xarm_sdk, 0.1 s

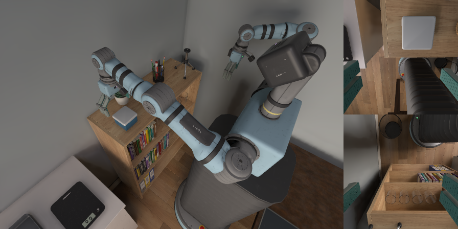R 263 -368 1243, 0 0 -100, 0 100 0, 120. L 553 212 1267, 0 0 -100, 0 -100 0, 120. Camera 76 495 1834, 35 -53 -77, -80 -60 5
right.set_servo_cartesian([262.8, -367.6, 1243.2, 180.0, 0.0, 180.0])
right.set_gripper_position(850)
left.set_servo_cartesian([552.6, 212.0, 1267.0, -180.0, 0.1, 0.0])
left.set_gripper_position(850)

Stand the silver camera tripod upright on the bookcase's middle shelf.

right.set_servo_cartesian([263.1, -367.7, 1243.0, 180.0, 0.0, 180.0])
